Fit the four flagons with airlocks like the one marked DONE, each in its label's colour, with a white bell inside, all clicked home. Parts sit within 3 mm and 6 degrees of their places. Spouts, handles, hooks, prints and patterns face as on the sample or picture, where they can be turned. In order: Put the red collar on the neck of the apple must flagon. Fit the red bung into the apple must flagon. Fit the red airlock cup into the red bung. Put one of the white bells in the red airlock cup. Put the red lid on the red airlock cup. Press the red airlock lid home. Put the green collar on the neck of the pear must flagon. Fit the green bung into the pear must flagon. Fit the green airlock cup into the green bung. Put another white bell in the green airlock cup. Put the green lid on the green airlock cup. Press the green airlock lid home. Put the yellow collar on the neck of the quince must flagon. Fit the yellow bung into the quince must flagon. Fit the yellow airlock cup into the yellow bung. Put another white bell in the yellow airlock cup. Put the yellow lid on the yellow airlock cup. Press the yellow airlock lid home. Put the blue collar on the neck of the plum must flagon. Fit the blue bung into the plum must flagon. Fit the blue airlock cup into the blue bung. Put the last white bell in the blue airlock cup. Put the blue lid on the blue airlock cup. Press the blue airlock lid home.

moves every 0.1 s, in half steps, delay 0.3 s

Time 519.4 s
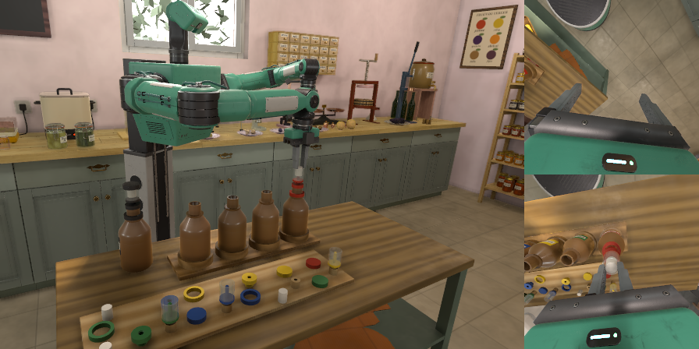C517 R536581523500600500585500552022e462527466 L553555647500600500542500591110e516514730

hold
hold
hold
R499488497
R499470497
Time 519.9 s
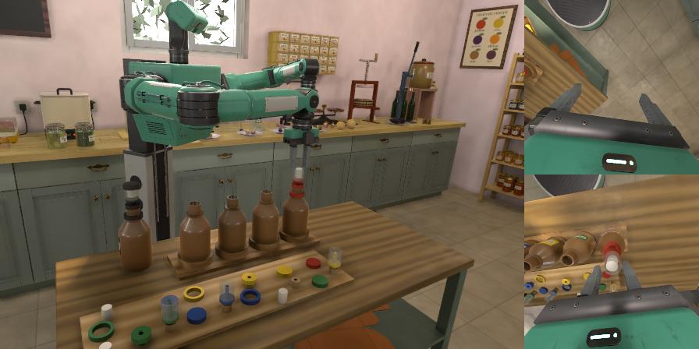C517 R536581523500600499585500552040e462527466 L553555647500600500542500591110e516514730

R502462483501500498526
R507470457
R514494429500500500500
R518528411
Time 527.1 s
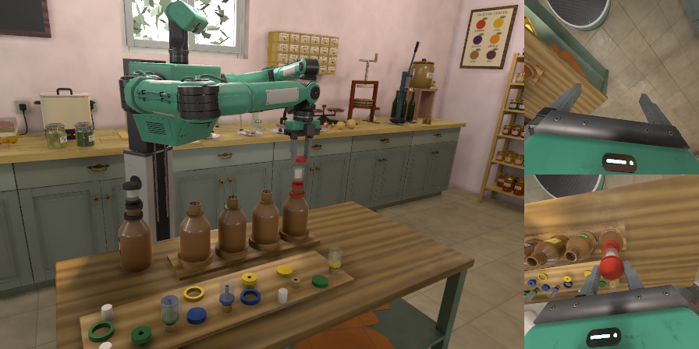C517 R536574523500600500585500552044e463523466 L553555647500600500542500591110e516514730

R495500497
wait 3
R498510499
R498522499
R496526498
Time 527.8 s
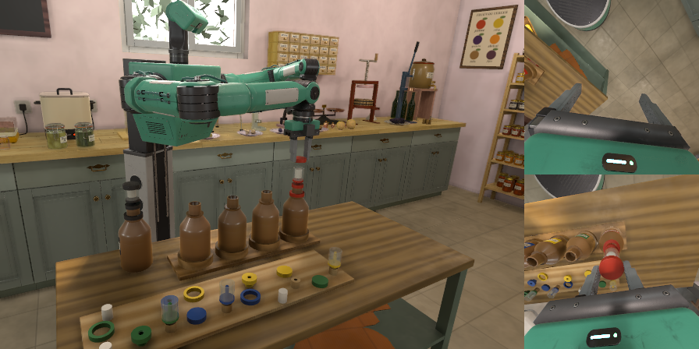C517 R536574523500600500585500552044e462523466 L553555647500600500542500591110e516514730

R496522498
R496516498500500500500
R498514499
R498512499
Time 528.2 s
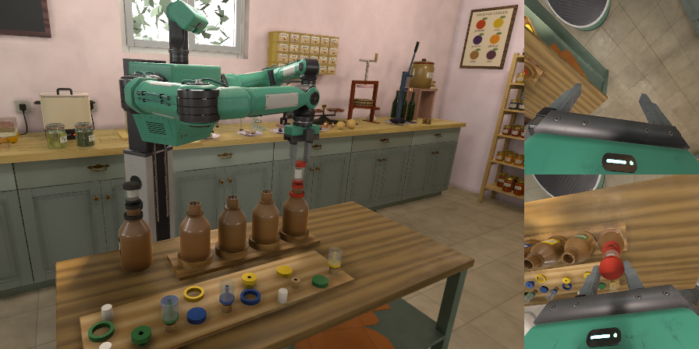C517 R536579523500600500585500552044e462526466 L553555647500600500542500591110e516514730

R498510499
hold
hold
R496502498500500500513
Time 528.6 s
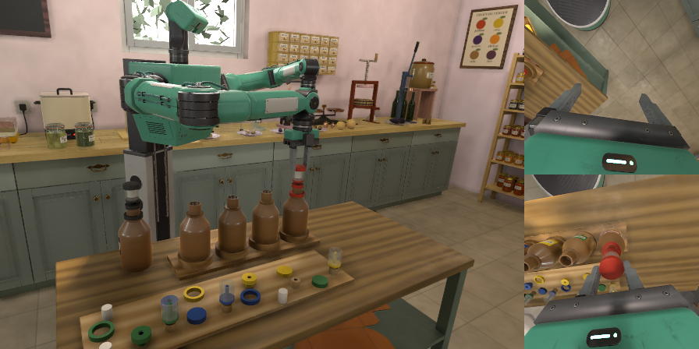C517 R536582523500600500585500552044e462527466 L553555647500600500542500591110e516514730

hold
hold
R498498499
R498488499
R497472501
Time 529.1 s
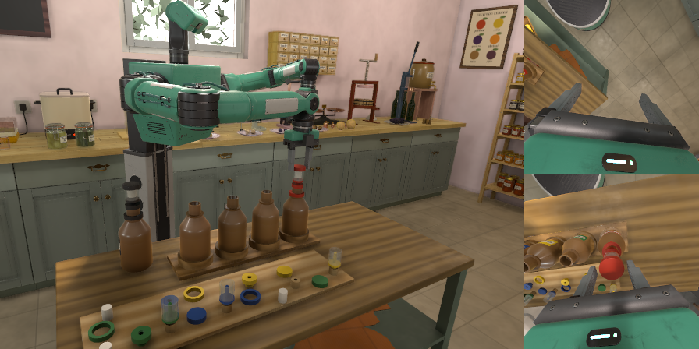C517 R536582523500600500585500552057e462527466 L553555647500600500542500591110e516514730

R497468501
R496478500
R496490498
hold
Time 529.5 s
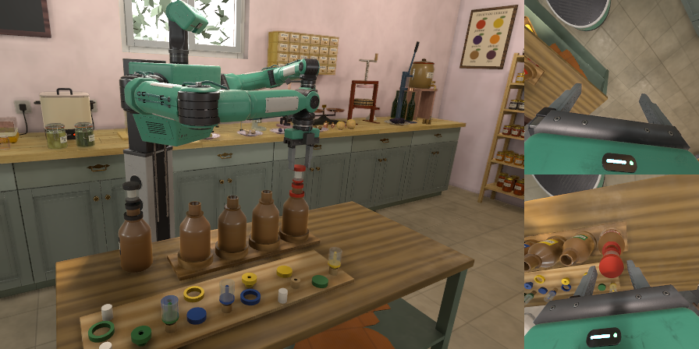C517 R536579523500600500585500552057e463525466 L553555647500600500542500591110e516514730

R498498499500500500461
hold
hold
hold
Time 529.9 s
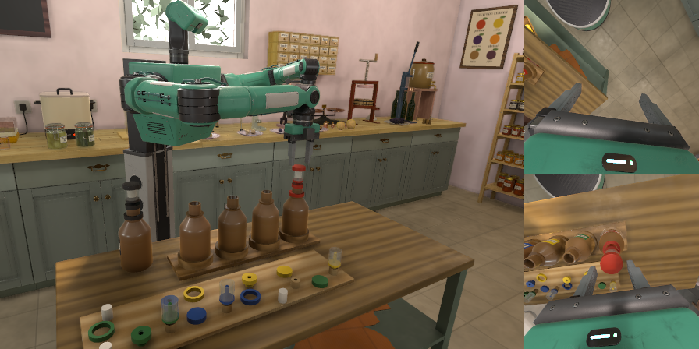C517 R536577523500600500585500552057e463525466 L553555647500600500542500591110e516514730

R496500498
R496506498
R496512498
R496512498
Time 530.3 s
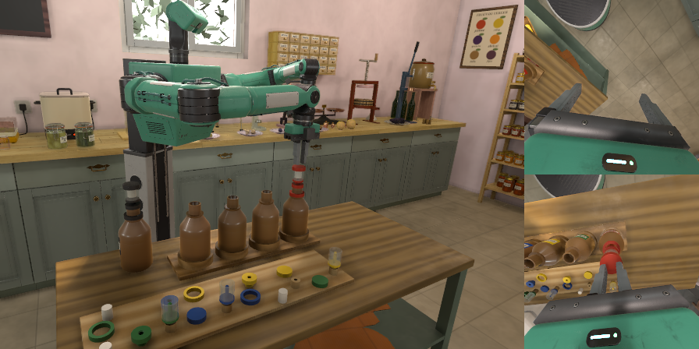C517 R536577523500600500585500552018e463525466 L553555647500600500542500591110e516514730

R496508498
R498508499
R498514499
R496520498
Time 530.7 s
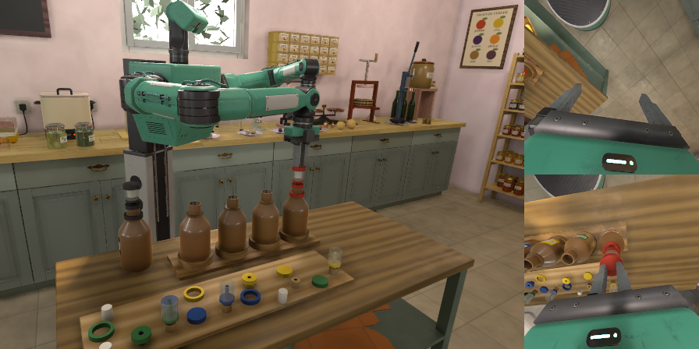C517 R536579523500600500585500552018e462526466 L553555647500600500542500591110e516514730

R496526498
R496532498
R496538498
R496544498
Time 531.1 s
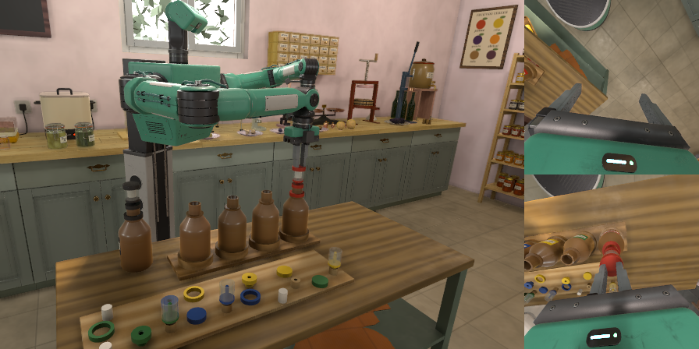C517 R536579523501600499585500552018e463526466 L553555647500600500542500591110e517514730

R496550498
hold
R496552498
hold
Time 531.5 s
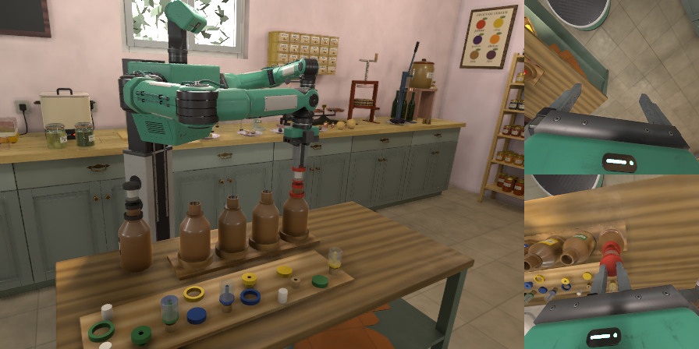C517 R536580523501600499585499552018e463527466 L552555647500600500542500591110e517514730

hold
R496542498
R496532498502500501500
R496522498
R496512498500500500500
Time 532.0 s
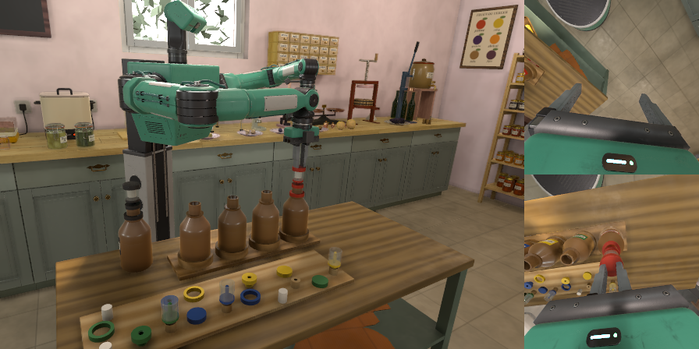C517 R536580523501600499585500552018e463527466 L553555647500600500542500591110e517514730

R496506498
R496500500
R496486498
R494470495501500498540
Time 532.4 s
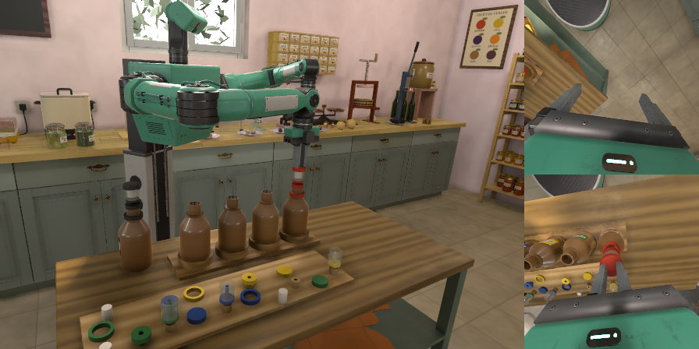C517 R536580523500600499585500552018e463526466 L553555647500600500542500591110e517514730

R475456479501500498540
R454456458499500497540
R436476436500500500530
R423500421e415498446
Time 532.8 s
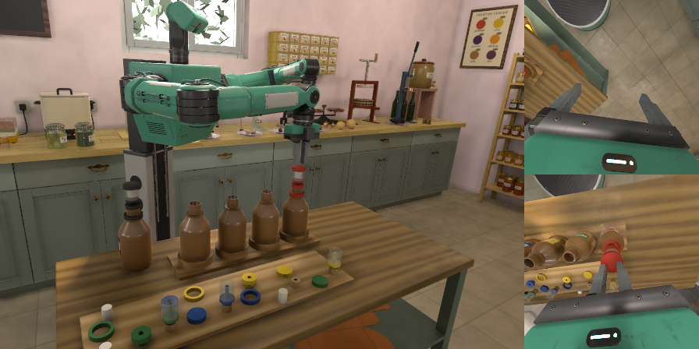C517 R535575521501600500585500552042e460524464 L553555647500600500542500591110e516514730

R420518417
R420524417
R419528419
R420530422
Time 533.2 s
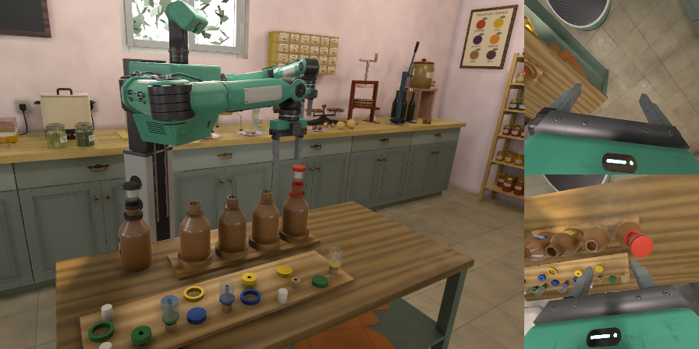C517 R520573506501600500585499552072e443523453 L553555646500600500542500591110e516514730

R422532422
R423534421
R423536421
R423536421e399508489
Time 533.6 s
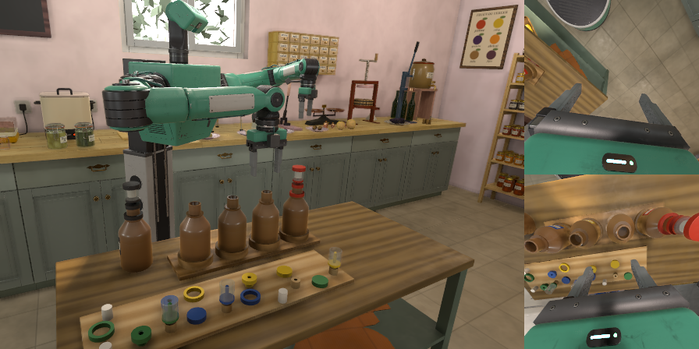C517 R504579489501600500585499552072e421527445 L553555647500600500542500591110e516514730

R422538422e402502495
R424538423
R424538423
R425540424
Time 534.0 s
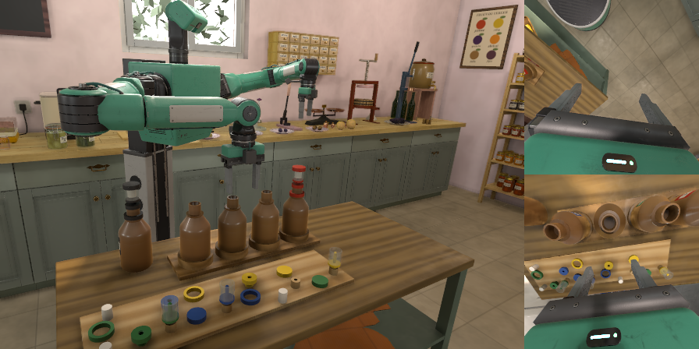C517 R487588472501600500585499552072e398529442 L553555646500600500542500591110e516514730

R424542423
R424542423
R425542424
R427542425
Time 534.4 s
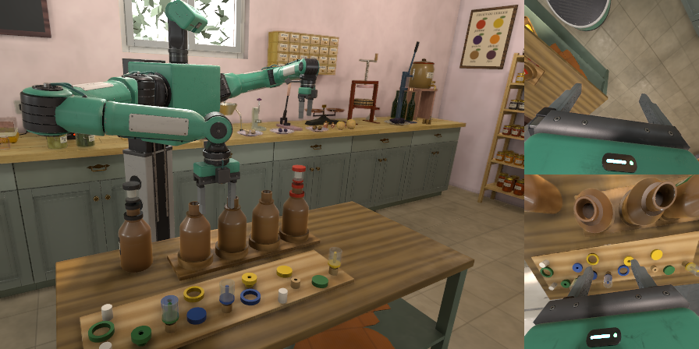C517 R471596456500600500585500553072e379530444 L553555646500600500542500591110e517514730

R425544424
R425544424499502502500
R427544425
R427546425
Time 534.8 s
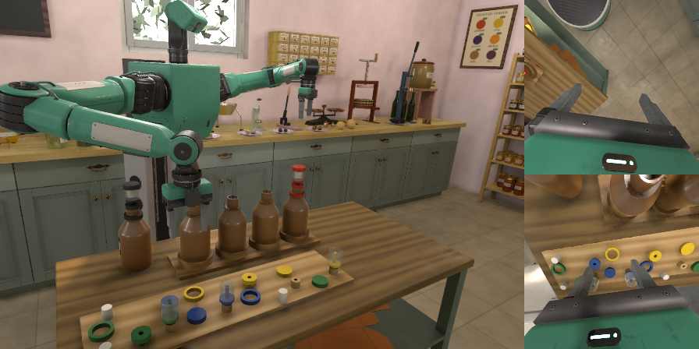C517 R455606439500600500585500553072e365529448 L553555646500600500542500591110e517514730

R426548427
R426548427
R428550428
R430552429
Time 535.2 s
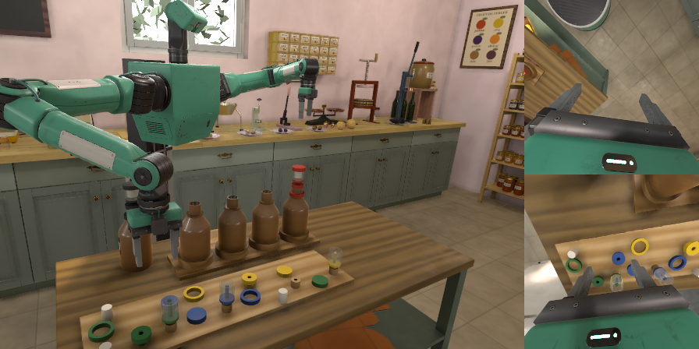C517 R440616423500600500585501552072e358528451 L553555646500600500542500591110e517514730

R437552437
R446550445
R461542461
R475534477
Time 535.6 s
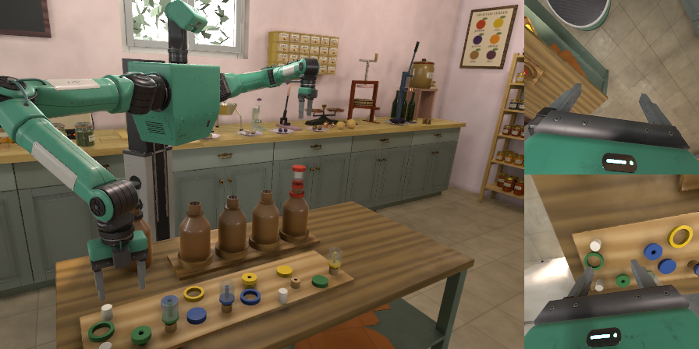C517 R425627408499600500585501552072e356527452 L553555646500600500542500591110e517514730

R489522490
R496512498
hold
hold
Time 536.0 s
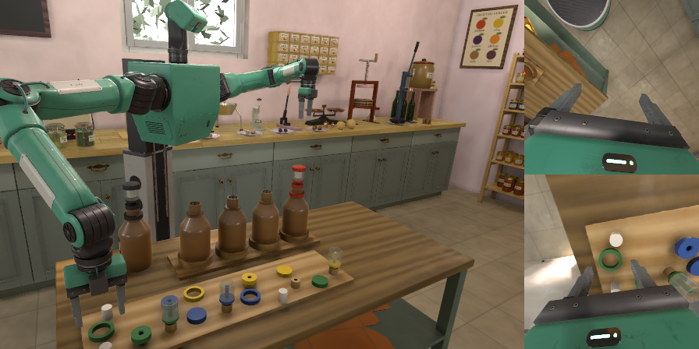C517 R419635402499600500585501552072e359529451 L553555646500600500542500591110e517514730

R499498502
hold
hold
hold
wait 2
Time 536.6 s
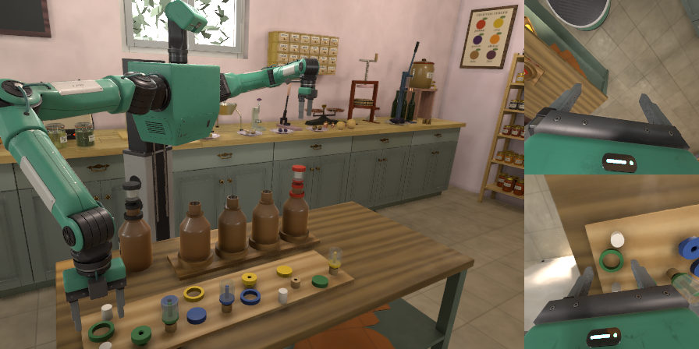C517 R419636402499600499585501552072e359529450 L553555646500600500542500591110e517514730

R502496505
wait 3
R499514502
R498528504
R498530504
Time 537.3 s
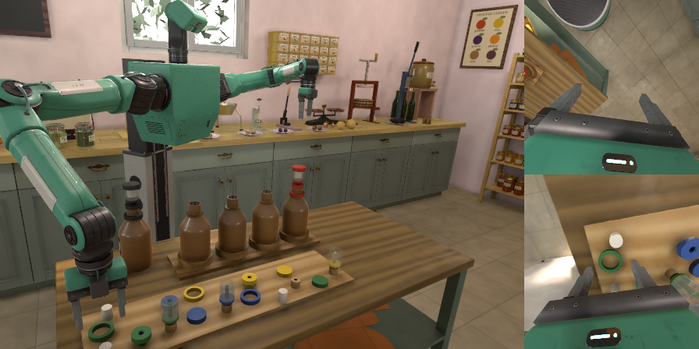C517 R420636402499600499585501552072e359529450 L553555646500600500542500591110e517514730

R499524502
R497516501
R499508502
hold
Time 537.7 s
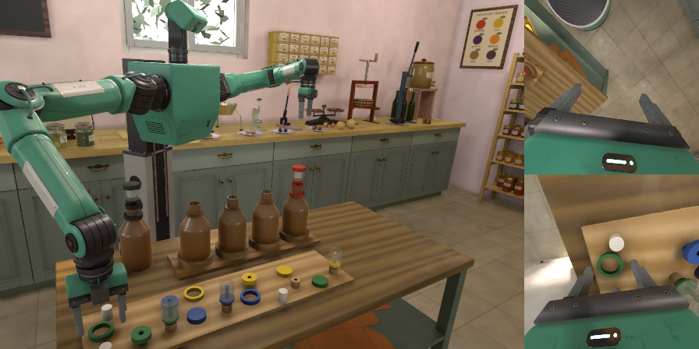C517 R420641402499600499585501552072e362531449 L553555646500600500542500591110e517514730

hold
R499498502500500500460
R499498502500500500460
R499498502500500500460
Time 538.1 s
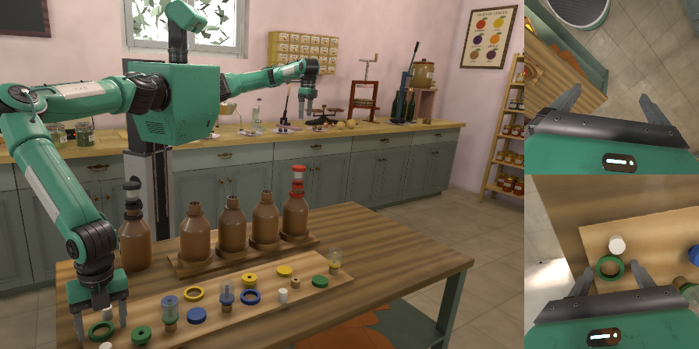C517 R420643402499600499585501552072e362531449 L553555646500600500542500591110e517514730

R499498502500500500490
R499496502500500500490
R499496502500500500490
R500492500
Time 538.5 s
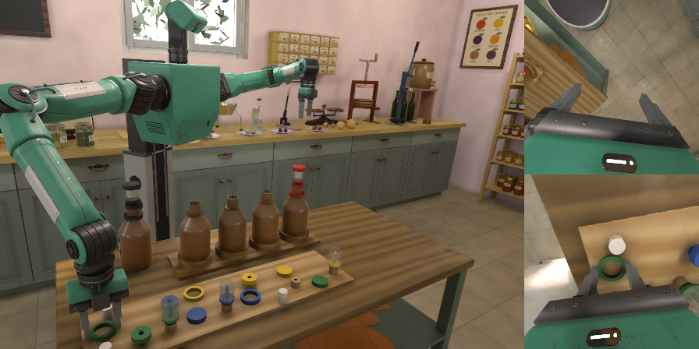C517 R420643402499600500585501552049e362531449 L553555646500600500542500591110e517514730

R499480502
R500464504
R510442516
R525424532
R540420550
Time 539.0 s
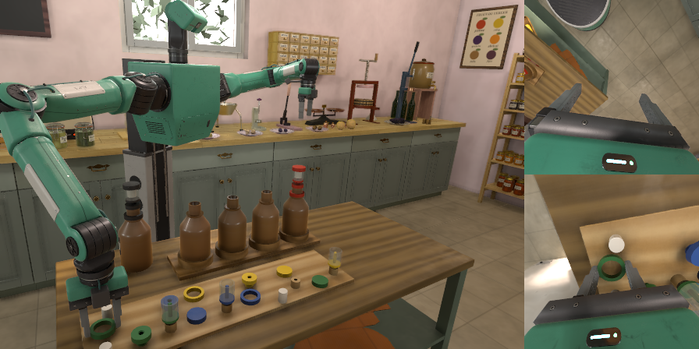C517 R420639402499600499585501552049e361530450 L553555646500600500542500591110e517514730

R553426565
R558434572
R563440577
R564446580
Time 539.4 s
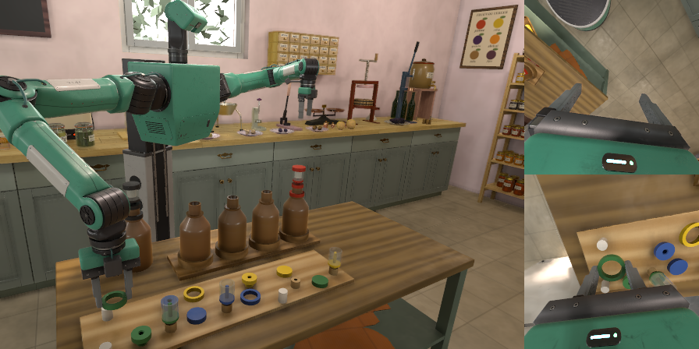C517 R428624412499600499586501552049e355527452 L553555646500600500542500591110e517514730

R564450580
R566452580
R566454580
R566458580
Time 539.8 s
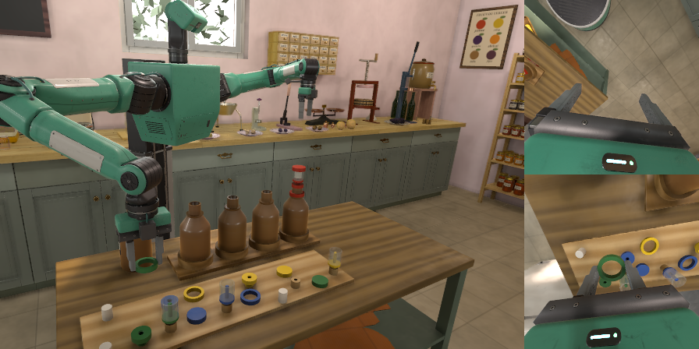C517 R442613428499600499586501552049e357527451 L553555646500600500542500591110e517514730

R565460582
R567460583
R567460581e566510478
R567462581e574508480
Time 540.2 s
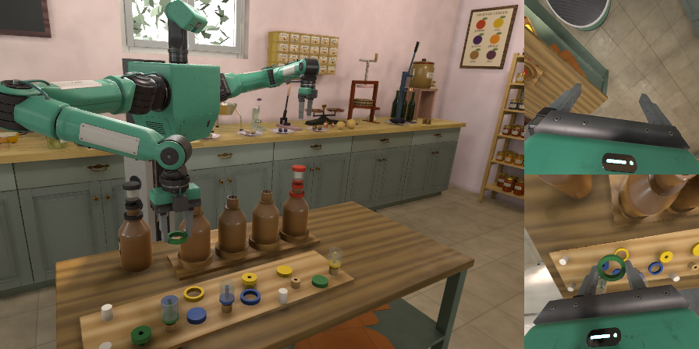C517 R456604445499600500586501552049e365530448 L553555646500600500542500591110e517514730

R567462583e584508483
R568466586500498500500
R568466584
R568468584
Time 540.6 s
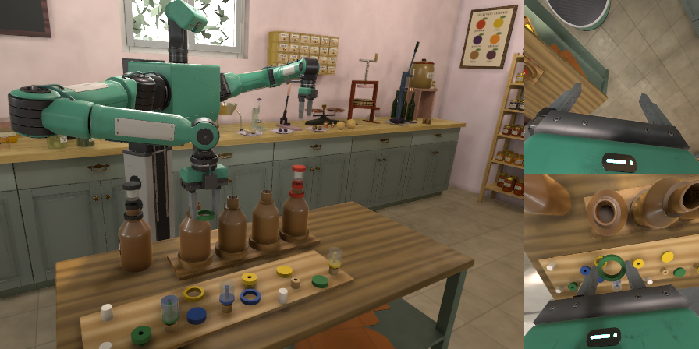C517 R471596462499600500586501552049e380532444 L553555646500600500542500591110e517514730

R568470584
R568474584
R570474585e610502511
R570478585e610496515
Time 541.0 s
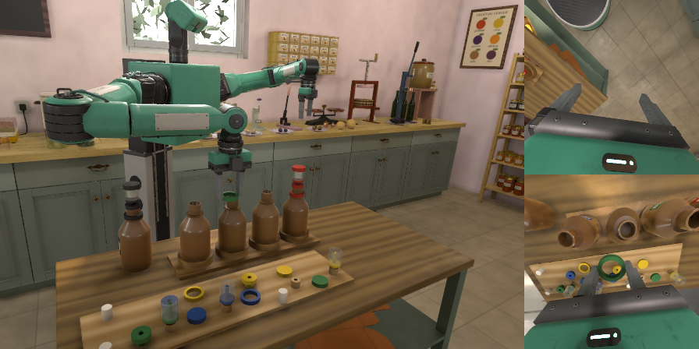C517 R486589480499600499585501552049e401534443 L553555646500600500542500591110e517514730

R568486584
R563498577
R555508566
R535524543
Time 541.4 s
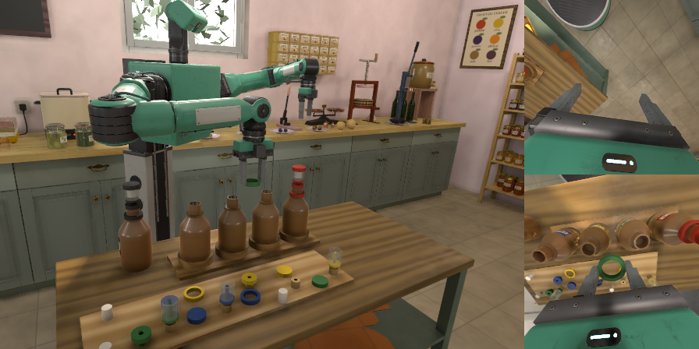C517 R501585498499600499585501552049e425534446 L553555647500600500542500591110e517515730

R516528521
R504522506
R497514501
hold
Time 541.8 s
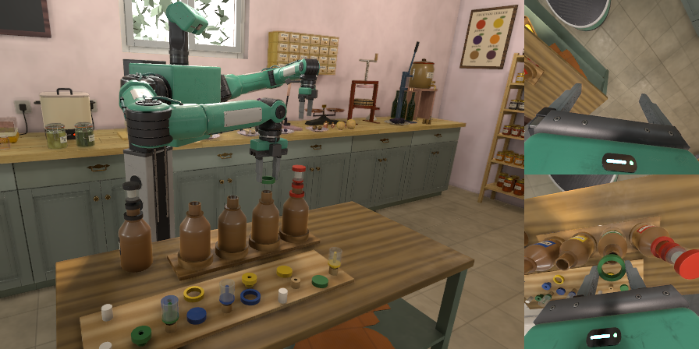C517 R510589508499600499585501552049e437537451 L553555647500600500542500591110e517515730

R498502499
hold
hold
R496498500
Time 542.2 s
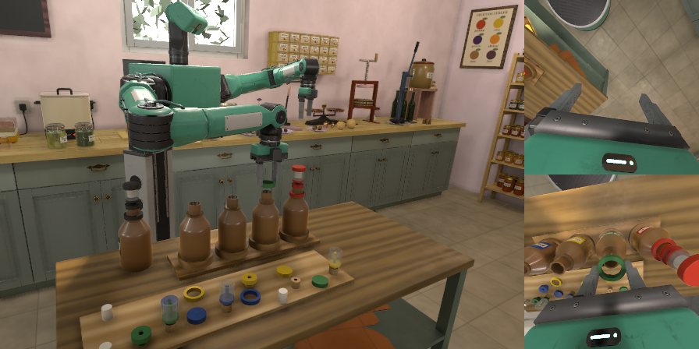C517 R510591508500600500585501552049e437538451 L553555647500600500542500591110e516515730

hold
R497500501
R497508501
R497518501
R497522501
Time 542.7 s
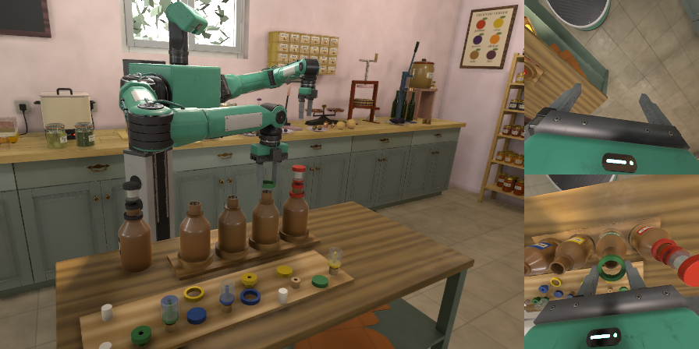C517 R510592508500600500585501552049e437538451 L553555647500600500542500591110e517515730

R498520499
R498516499
R497514501
R497508501
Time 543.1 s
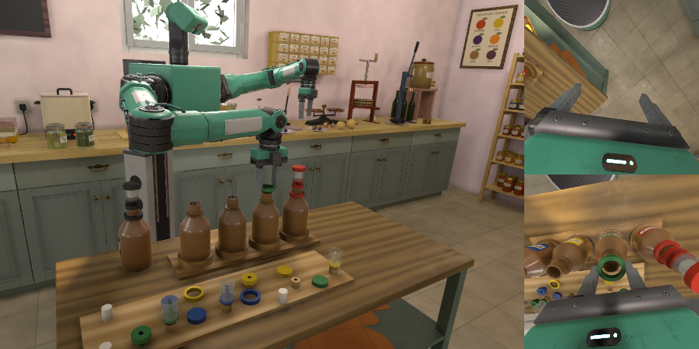C517 R510596508499600499585501552049e437540451 L553555647500600500542500591110e517515730

hold
hold
hold
R498508499
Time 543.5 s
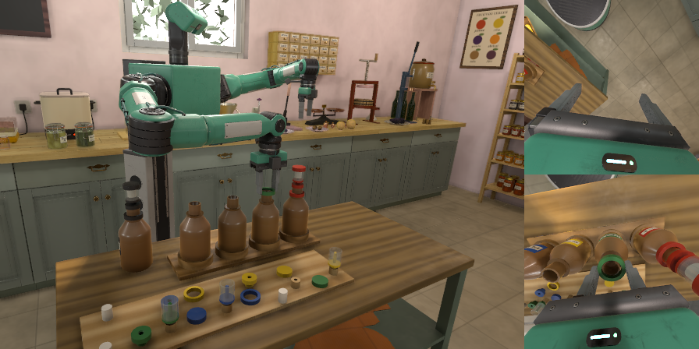C517 R510598508499600499585501552049e437541451 L553555646500600500542500591110e517515730

R498518499
R498524499
R498522499
R498516499
R498510499501500498520
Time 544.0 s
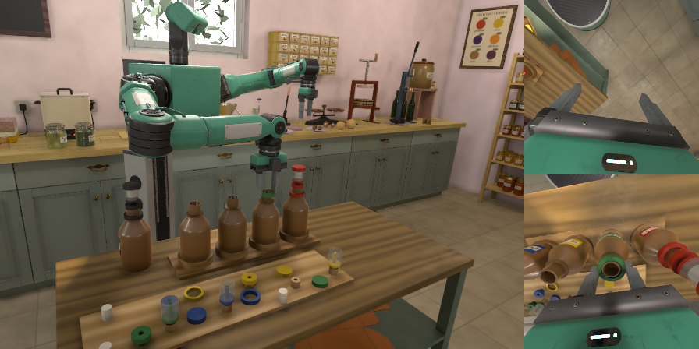C517 R510601508499600499585501552049e437542451 L553555647500600500542500591110e517515730

R497506501
hold
hold
R498496499
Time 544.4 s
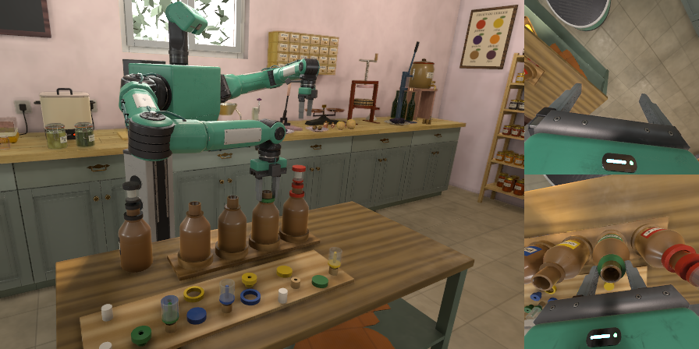C517 R510604508500600500585500552069e436544451 L553555647500600500542500591110e517515730

R498484499
R496466498
R494446495
R489432486500500500492
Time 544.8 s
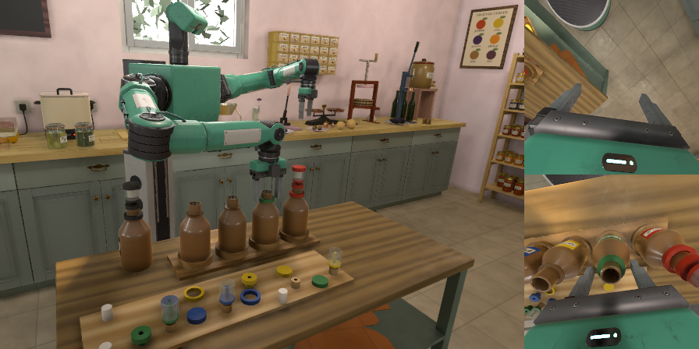C517 R510603508500600500585500552069e436543451 L553555647500600500542500591110e517515730

R473442458500502500500
R458462431500506500500
R445484411500508500500
R441496405500510500500
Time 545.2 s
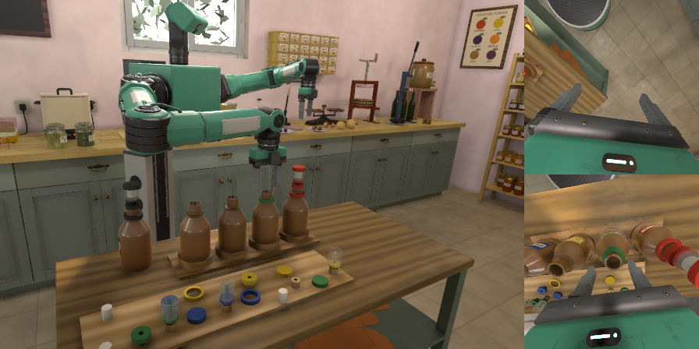C517 R508591504500600500585500552061e432538449 L553555647500600500542500591110e517515730

R439504404499512502500e405490481
R441508405499512502500e407490486
R443512406500514500500e413488491
R443514406500514500500
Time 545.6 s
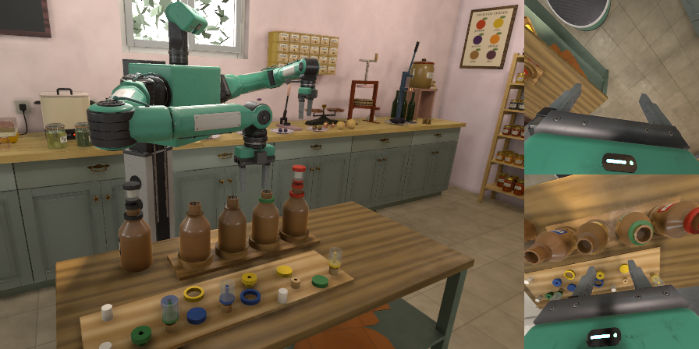C517 R496590485500600500589500546061e413536444 L553555646500600500542500591110e516515730

R443514406500514500500
R443518406500516500500
R443522406500516500500
R442522408498516499500
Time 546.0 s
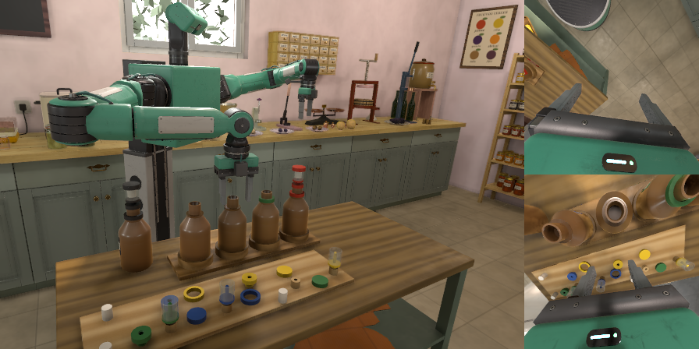C517 R484593465500600500593500537061e393534443 L553555646500600500542500591110e517515730

R444522409497516501500
R444524409499516502500
R444528409500516500500
R444530409498514499500
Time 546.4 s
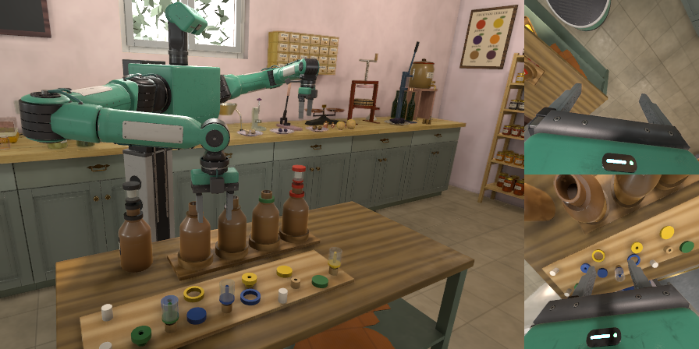C517 R472598445500600500597500525061e379533444 L553555646500600500542500591110e517515730

R446532410498514499500
R448534410500514500500
R447540412500512500500
R448544415498512499500
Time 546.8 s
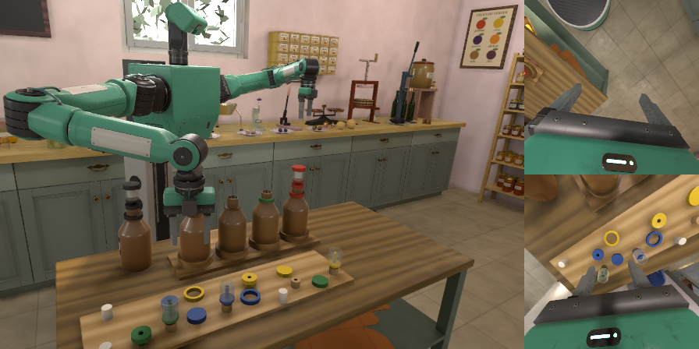C517 R460604425500600500599500514061e371532446 L553555646500600500542500591110e517515730

R450552418498512499500
R454560425497510501500
R464566441e520510494
R475568459500504500500e528512493
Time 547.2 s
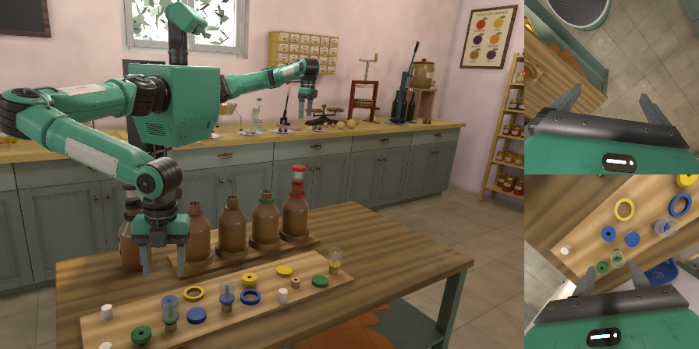C517 R449614407500600500600500505061e369533447 L553555646500600500542500591110e517515730

R486556478
R494542495
R497524501
R499512502
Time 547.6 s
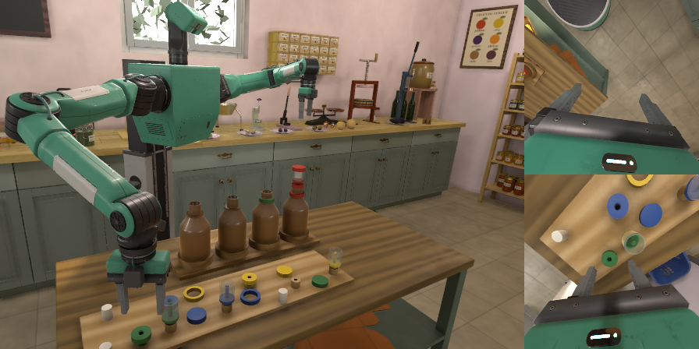C517 R443628397499600500600501502061e374536446 L553555646500600500542500591110e517515730

hold
hold
hold
R497514501
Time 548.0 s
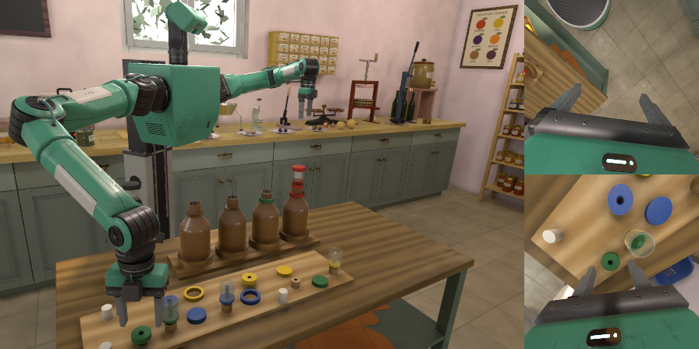C517 R443632396499600500600501502061e375537446 L553555646500600500542500591110e517515730

R496530500
R496536500
R497530501
R499520502
